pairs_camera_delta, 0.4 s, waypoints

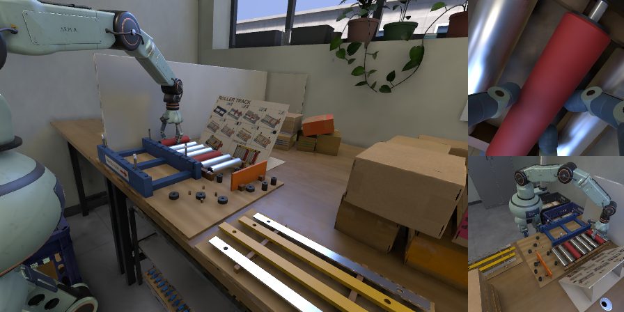R -293 -76 1054, -6 94 33, -73 -27 63, 39, tips 0 -34 146, 20 14 144, -20 14 144. Base. Camera 1108, 6 -94 -34

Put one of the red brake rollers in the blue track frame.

position x=+3 y=-75 z=-35 rotation rx=-0.1 ry=+0.0 rz=+0.0 grip=-17 thumb thumb_x=+0 thumb_y=+16 thumb_z=-5 index index_x=-9 index_y=-8 index_z=-5 middle middle_x=+10 middle_y=-8 middle_z=-5 | base forward=+0 left=+0 turn_left=+0.0
